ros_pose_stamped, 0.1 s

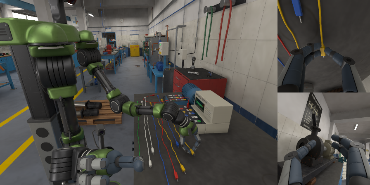R 339 -611 1339, 43 -69 58, -90 -35 26, 40, tips 0 -29 145, 12 28 147, -12 28 146. L 653 -204 988, 18 -17 -97, 97 -11 20, 6, tips 0 10 144, 12 -14 146, -12 -13 146. Base. Camera 364 -784 1531, 4 94 -35, 100 -5 -3
right_pose: {position: {x: 0.3391, y: -0.6113, z: 1.3393}, orientation: {x: 0.430, y: -0.155, z: 0.699, w: 0.550}}
right_gripper: {position: 0.0404}
right_thumb: {thumb_x: 0.0000, thumb_y: -0.0294, thumb_z: 0.1451}
right_index: {index_x: 0.0115, index_y: 0.0282, index_z: 0.1467}
right_middle: {middle_x: -0.0115, middle_y: 0.0280, middle_z: 0.1463}
left_pose: {position: {x: 0.6525, y: -0.2042, z: 0.9878}, orientation: {x: 0.745, y: 0.655, z: 0.014, w: 0.124}}
left_gripper: {position: 0.0064}
left_thumb: {thumb_x: 0.0000, thumb_y: 0.0098, thumb_z: 0.1440}
left_index: {index_x: 0.0115, index_y: -0.0142, index_z: 0.1458}
left_middle: {middle_x: -0.0115, middle_y: -0.0131, middle_z: 0.1460}
base: {forward: 0.0000, left: 0.0000, turn_left: 0.000}

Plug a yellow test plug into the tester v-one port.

right_pose: {position: {x: 0.3384, y: -0.6109, z: 1.3396}, orientation: {x: 0.430, y: -0.155, z: 0.699, w: 0.550}}
right_gripper: {position: 0.0405}
right_thumb: {thumb_x: 0.0000, thumb_y: -0.0293, thumb_z: 0.1451}
right_index: {index_x: 0.0115, index_y: 0.0290, index_z: 0.1467}
right_middle: {middle_x: -0.0115, middle_y: 0.0279, middle_z: 0.1464}
left_pose: {position: {x: 0.6574, y: -0.1732, z: 1.0400}, orientation: {x: 0.748, y: 0.595, z: 0.159, w: 0.247}}
left_gripper: {position: 0.0000}
left_thumb: {thumb_x: 0.0000, thumb_y: -0.0062, thumb_z: 0.1365}
left_index: {index_x: 0.0115, index_y: 0.0008, index_z: 0.1398}
left_middle: {middle_x: -0.0115, middle_y: 0.0014, middle_z: 0.1399}
base: {forward: 0.0000, left: 0.0001, turn_left: 0.000}
